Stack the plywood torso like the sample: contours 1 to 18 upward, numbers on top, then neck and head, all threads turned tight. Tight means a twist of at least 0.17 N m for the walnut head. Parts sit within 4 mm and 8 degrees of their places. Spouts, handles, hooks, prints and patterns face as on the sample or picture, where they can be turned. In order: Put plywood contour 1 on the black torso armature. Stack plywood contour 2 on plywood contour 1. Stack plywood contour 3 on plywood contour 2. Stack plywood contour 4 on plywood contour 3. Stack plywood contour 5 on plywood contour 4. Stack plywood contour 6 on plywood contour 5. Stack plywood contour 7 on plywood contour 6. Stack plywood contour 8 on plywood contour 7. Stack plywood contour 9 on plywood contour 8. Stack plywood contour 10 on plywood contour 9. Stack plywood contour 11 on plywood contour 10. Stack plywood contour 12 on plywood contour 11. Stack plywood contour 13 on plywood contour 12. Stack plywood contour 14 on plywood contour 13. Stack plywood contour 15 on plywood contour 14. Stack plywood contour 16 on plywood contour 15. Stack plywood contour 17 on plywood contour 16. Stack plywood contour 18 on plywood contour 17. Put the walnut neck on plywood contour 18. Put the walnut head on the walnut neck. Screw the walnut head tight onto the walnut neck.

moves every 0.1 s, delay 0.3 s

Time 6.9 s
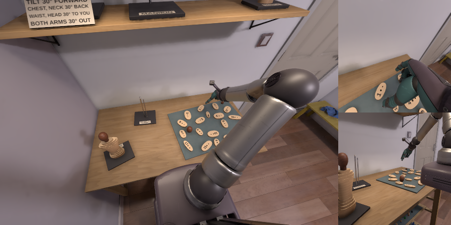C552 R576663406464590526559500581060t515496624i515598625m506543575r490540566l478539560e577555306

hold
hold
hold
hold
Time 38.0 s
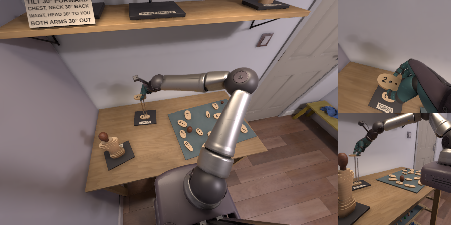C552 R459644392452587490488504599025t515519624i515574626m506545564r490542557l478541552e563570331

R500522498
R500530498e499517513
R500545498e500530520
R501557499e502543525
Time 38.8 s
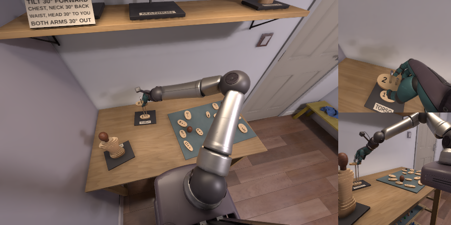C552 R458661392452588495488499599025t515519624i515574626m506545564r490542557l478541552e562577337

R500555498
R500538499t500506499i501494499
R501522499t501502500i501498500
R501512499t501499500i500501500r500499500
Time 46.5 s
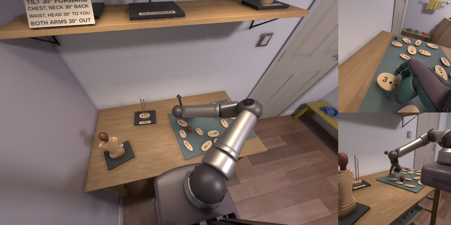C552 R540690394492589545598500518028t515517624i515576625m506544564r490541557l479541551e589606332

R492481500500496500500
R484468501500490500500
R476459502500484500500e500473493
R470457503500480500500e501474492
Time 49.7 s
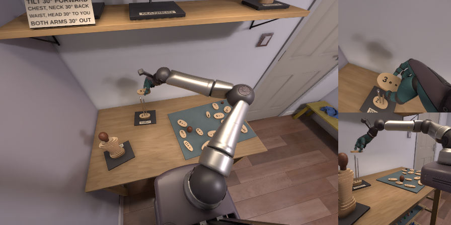C552 R464638399454588491481500598029t515517624i515576625m506545563r490543556l478542550e575592338

hold
hold
hold
R498500496
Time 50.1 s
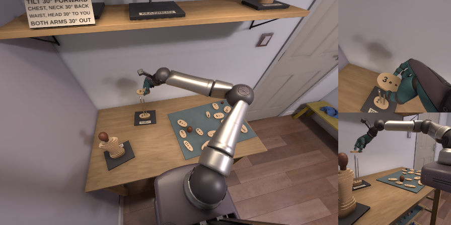C552 R463638399453588491481500598029t515517624i515576625m506545563r490543556l478542550e575592338

R495500492
R491501487500500499500
R488502485
R488503484
R490503486
R493504489499500500500
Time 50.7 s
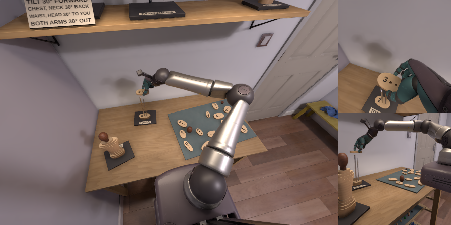C552 R462638398453588491481500598029t515517624i515576625m506545563r490543556l478542550e574591338

R496505493
R498506496498500500500
R500507499497500500500
R500508500496500499500
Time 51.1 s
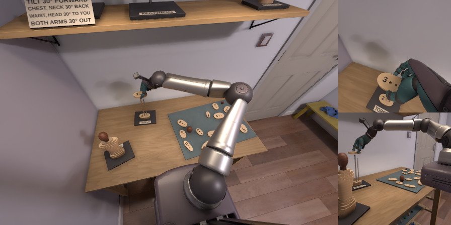C552 R459640393454588491481501598029t515517624i515576625m506545563r490543556l478542550e572590338

R501509501496500499500
R500509501t502519497i501483497
R501509500
R500510499502500500500
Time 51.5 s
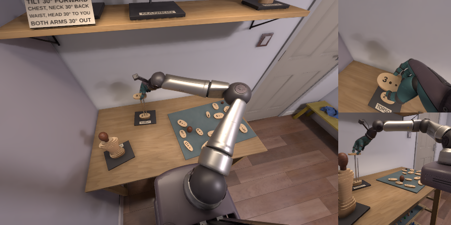C552 R458642393454588487481504598029t515517624i515576625m506545563r490543556l478542550e571591339

R500510498504500501500
R500512497505500501500
R501515497504500501500
R500522498
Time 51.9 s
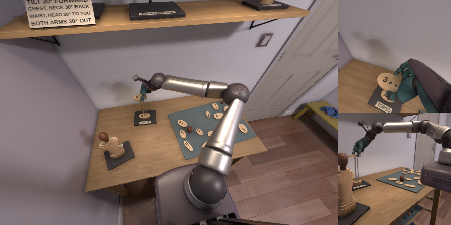C552 R458646393455588487481505598029t516516625i514575625m506545563r490543556l478542550e571592340

R500530498e501517505
R500543499e498524508
R500553499e498531509
R501561499e498535509
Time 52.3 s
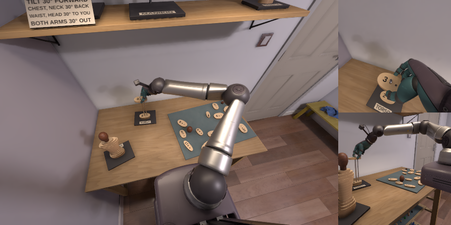C552 R458650393454588490481501598029t516517625i514576625m506545563r490543556l478542550e572593340

R501564499e497541509
R501564499e496543508
R500562499e497543506
R500551498t501518497i503483497e497536504
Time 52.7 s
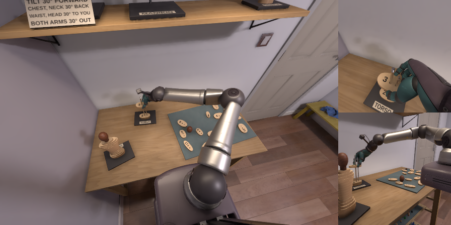C552 R458665393454588490481501598029t516517625i514576625m506545563r490543556l478542550e571602342

R500537498t500514498i502487498e497526503
R500522498t500505500i500496500e498517501
R500512499t500499500i499501500
Rt500497500i499503500
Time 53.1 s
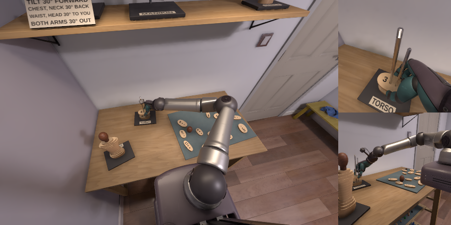C552 R458687392454588490481501598029t516517625i515576625m506545563r490543556l478542550e570617344

Rt501495500i500505500
Rt500485499i501515499m500499505r500498504l500499503
Rt500487500i501513500m500498507r500499504
Rt500492500i501508500m500499508r500498507l501498506
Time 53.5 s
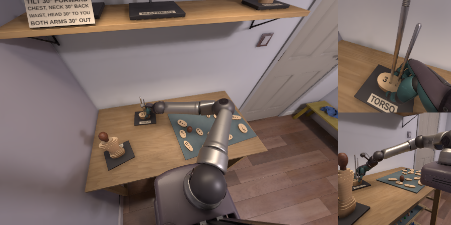C552 R458691392454588490481501598033t515514625i514579626m506545563r490543556l478542550e570619345

Rm500500506r500500504l501499503
Rt499501500m500500505r500500504l500500502
Rt499501500r500500502l500500502
R502498499t499493500i500507500r500500502
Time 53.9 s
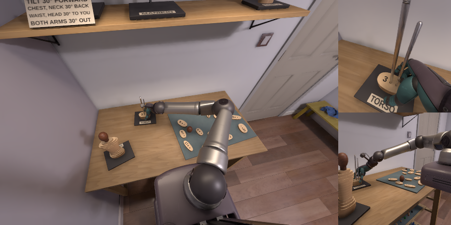C552 R458691392454588490481501598051t515501625i515592625m506543569r490542560l478540554e570619345

R510495500t500490500i500509500
R521491501500501500500r500499501l500500502
R538486502500505500500r500499501e529489485
R554483502500510500500r500499501e541490477
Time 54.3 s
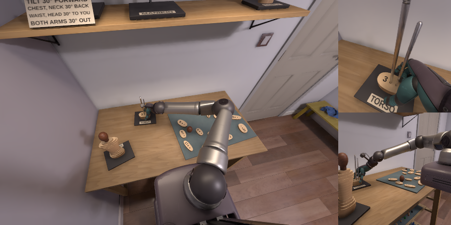C552 R458691392454588490481501598052t515501625i515593626m506543574r490541564l478539557e570619345

R565483500500515500500l501500501e547490471
R571485498500518500500e549493466
R573488496500520500500e548494463
R573490495500521500500e545496461
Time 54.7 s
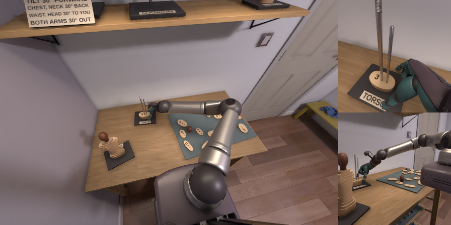C552 R468687393454588492485501599065t515492624i515601625m506543574r490540565l478539559e577616341

R573492494500523499500e542498460
R572493494500524499500e538499460
R571494493500525499500e534501460
R570495493500525499500e530501461
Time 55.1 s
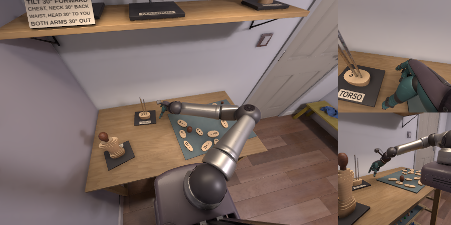C552 R493684393453588504509501600065t515492624i515601625m506543574r490540566l479539560e596614326

R569496492500525499500e528498461
R568495492500525499500e525498462
R567496492500525500500e520499464
R566496492500525500500e517498466
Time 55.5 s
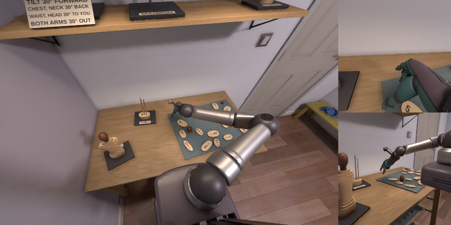C552 R513682392456588515533501595065t515492624i515601625m506543574r490540566l479539560e604614317

R567496493500525499500e516496467
R567496493500525499500e514496468
R569497493500525499500e513497468
R570497492500525499500e512497468
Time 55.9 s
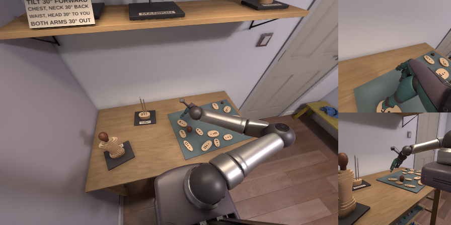C552 R535681390462589526557501582065t515492624i515601625m506543574r490540566l479539560e612614305

R571497493500525499500e511498469
R571498493500524499500e509498471
R572500494500522500500e508498471
R572502494500521500500e506498474
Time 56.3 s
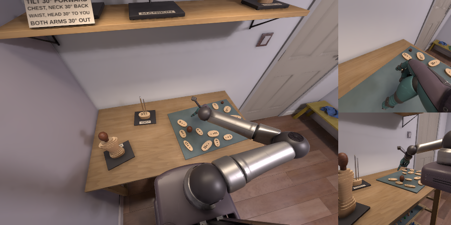C552 R557680389471589536577500563065t515492624i515601625m506543574r490540566l479539560e616613294

R571506496500519500500e504501479
R567511497499517499500e504505483
R553514500500512499500
R537516501500507499500
